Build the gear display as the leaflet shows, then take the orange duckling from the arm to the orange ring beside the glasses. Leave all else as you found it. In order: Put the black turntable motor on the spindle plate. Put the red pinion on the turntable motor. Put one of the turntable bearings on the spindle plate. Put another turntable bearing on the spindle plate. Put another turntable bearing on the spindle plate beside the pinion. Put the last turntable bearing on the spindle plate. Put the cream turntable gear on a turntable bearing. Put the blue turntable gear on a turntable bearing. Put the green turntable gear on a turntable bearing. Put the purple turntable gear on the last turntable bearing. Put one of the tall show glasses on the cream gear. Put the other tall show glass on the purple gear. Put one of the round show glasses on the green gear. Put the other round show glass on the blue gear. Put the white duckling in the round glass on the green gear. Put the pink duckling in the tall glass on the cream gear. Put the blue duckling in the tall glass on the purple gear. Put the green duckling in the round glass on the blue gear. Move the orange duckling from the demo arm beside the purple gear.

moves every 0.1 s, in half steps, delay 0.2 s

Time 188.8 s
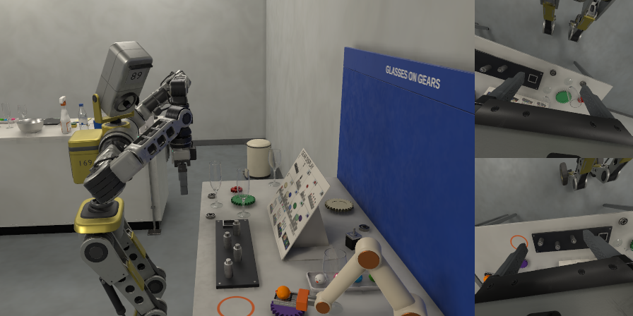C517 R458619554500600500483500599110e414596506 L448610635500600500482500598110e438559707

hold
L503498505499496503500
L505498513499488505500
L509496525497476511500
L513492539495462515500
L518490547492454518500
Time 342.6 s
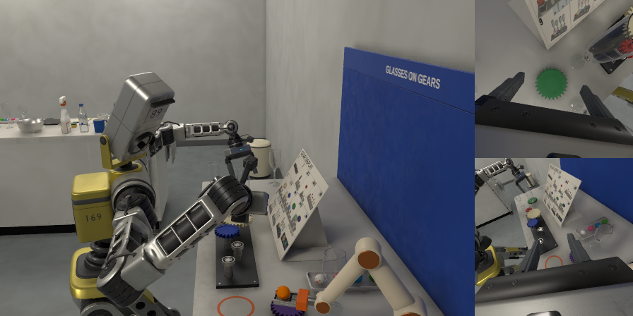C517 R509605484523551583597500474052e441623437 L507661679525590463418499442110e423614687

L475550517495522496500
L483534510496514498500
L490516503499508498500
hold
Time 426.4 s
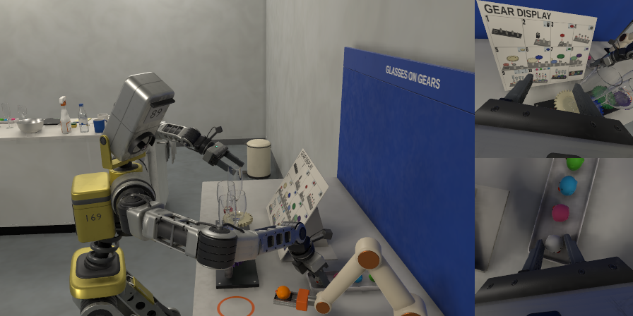C517 R562685525545586524547500412037e489620463 L501630624581550470466500406079e405607690

R500500500500500500497
hold
R500500500500500500497
hold
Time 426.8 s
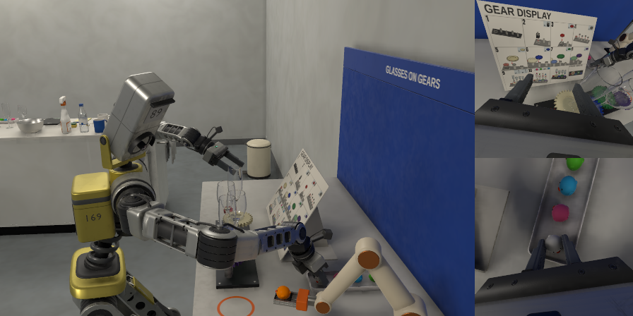C517 R562685525545586524547500412031e489620463 L501630624581550470466500406079e405607690

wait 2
R500490500
R496476500
R486456503499498503500
R474440510
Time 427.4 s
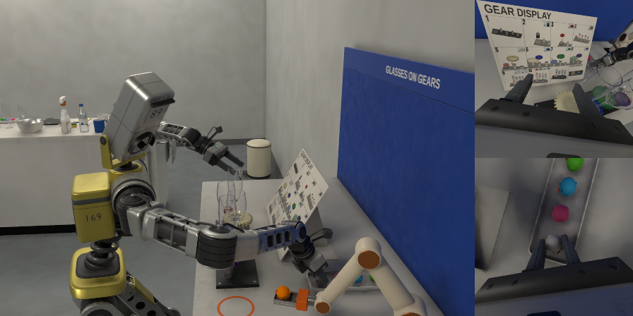C517 R562683525545586524547500412031e488619463 L501630624581550470466500406079e405607690

R460428518
R448424523 L500502500
R441422527e483470487
R441422529
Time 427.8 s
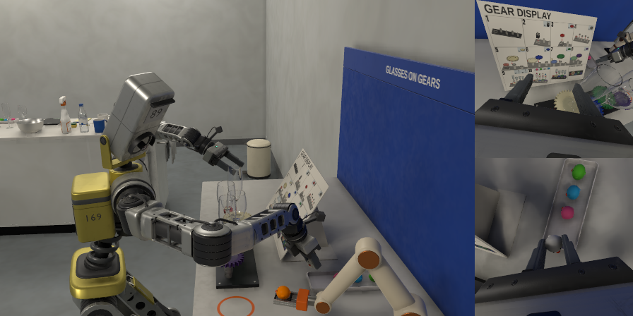C517 R554668529544587524548500412031e485615460 L501630624582550470466500406079e405607690

R440422528
R440422528 L500498500
R438422529
R439422530
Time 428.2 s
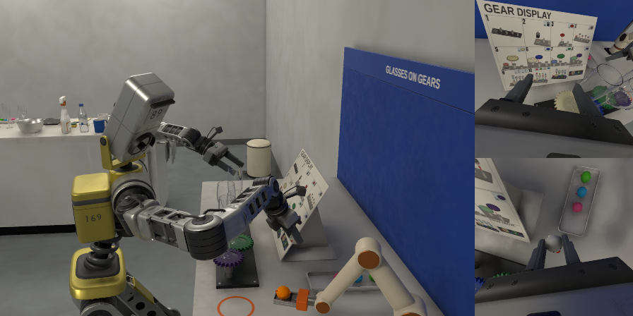C517 R540651535544587524548500412031e483609458 L501630624581550470466500406079e405608690

R439422530
R437424531
R435426531e503454521
R433428532e502450524
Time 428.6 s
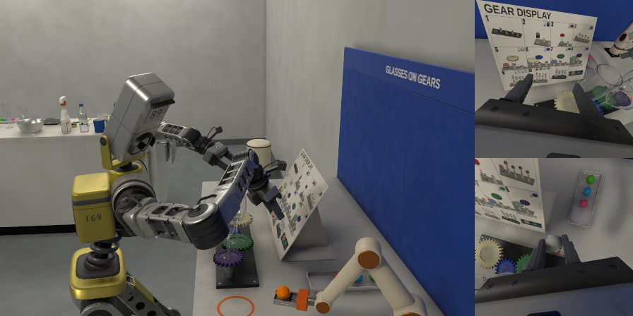C517 R527633542543587524548500412031e483602461 L501630624581550470466500406079e405607690

R429438534500500500500e502450527
R425448538
R423464539
R424480537
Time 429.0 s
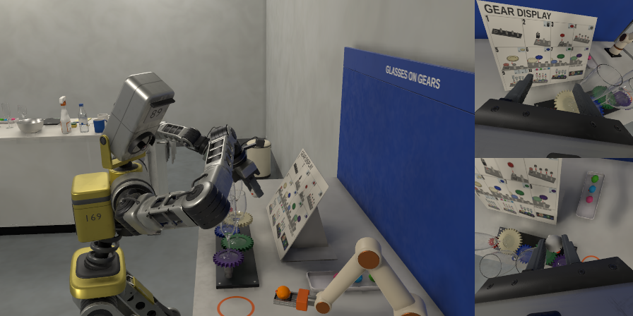C517 R511619549544587524548500412031e484591467 L501630624582550470466500406079e405607690

R441492529
R461500520
R483502510
R495500503
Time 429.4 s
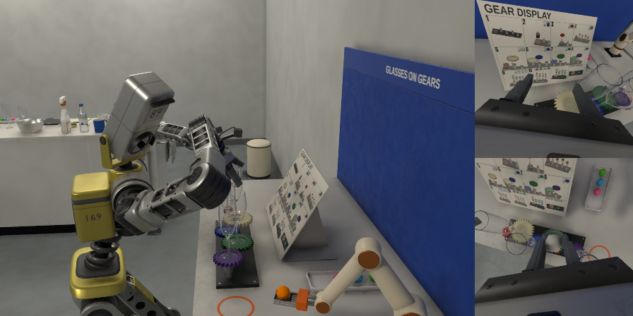C517 R498617555544587524548500412031e484584473 L501630624581550470466500406079e405607690

hold
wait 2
R503504501
R506510503
R509516504
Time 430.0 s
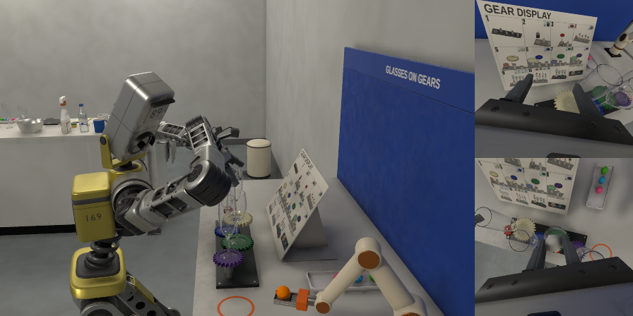C517 R497617556543587524548500412031e484584473 L501630624581550470466500406079e405607690

R509522504499500498500
R506524503
R504522502
R503516501
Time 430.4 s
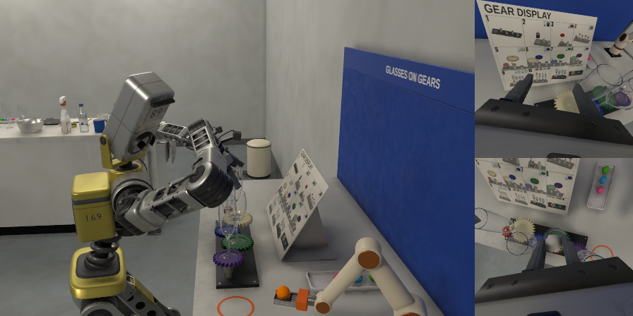C517 R499621557544587524548500412031e486586474 L501630624581550470466500406079e405607690

R500512500
R500506500
hold
hold
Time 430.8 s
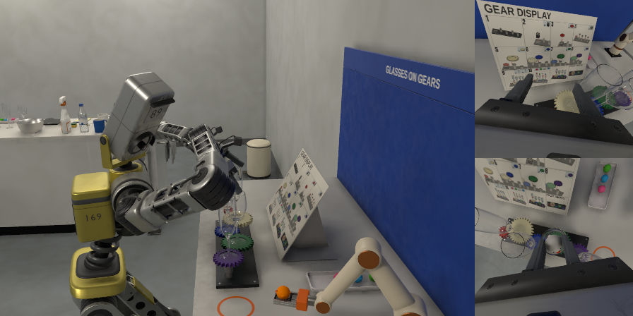C517 R499624557544587524548500412031e486587473 L501630624581550470466500406079e405607690

R500500500500500500514
hold
hold
hold
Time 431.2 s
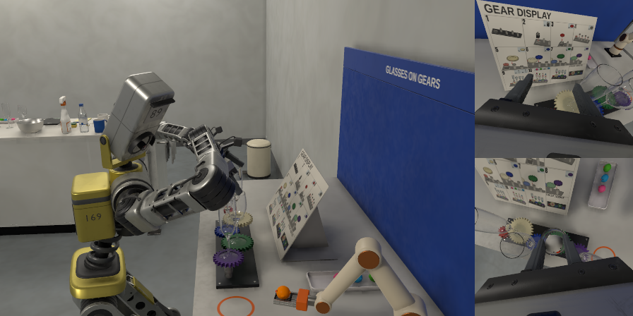C517 R499624557544587524548500412045e486587473 L501630624581550470466500406079e405607690

hold
hold
R497490499 L496500514
R498480497 L490500531
R505472493 L484500553
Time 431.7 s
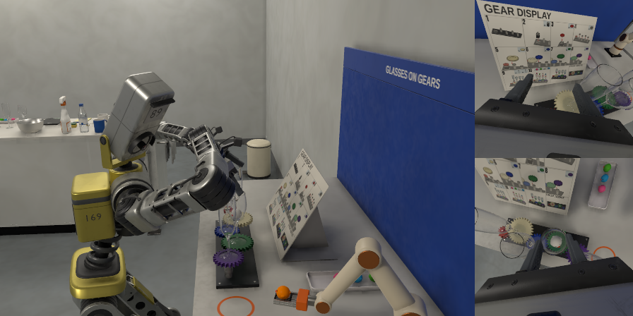C517 R499623557544587524548500412045e486587473 L501630625581550470466500406079e404608690

R517470486500498500497 L480500569
R543484478500494500500 L477500576
R566502471500494500500e494530469 L476500574
R581522468500492500500e496538468 L483500558
